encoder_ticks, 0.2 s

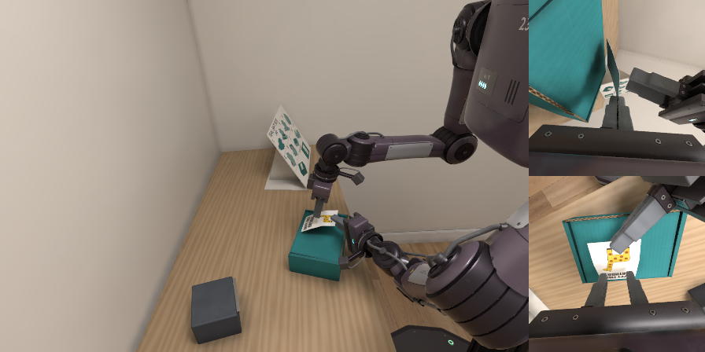R joints -4 6 -18 107 0 -92 29, 443 -143 966, 17 -3 -98, 18 98 0, 30. L joints 40 17 -124 76 53 -3 -28, 393 -124 944, 56 -82 -12, 17 -3 98, 0. Torso joints 921. Base. Camera 435 541 1494, 20 -84 -50, -98 -17 -11
1998,2121,1847,3271,2053,999,2372,30,2508,2244,638,2911,2656,2015,1733,0,921,0,0,2048

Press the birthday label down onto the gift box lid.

1999,2122,1846,3270,2053,998,2373,30,2508,2244,638,2912,2656,2014,1732,0,921,0,0,2048
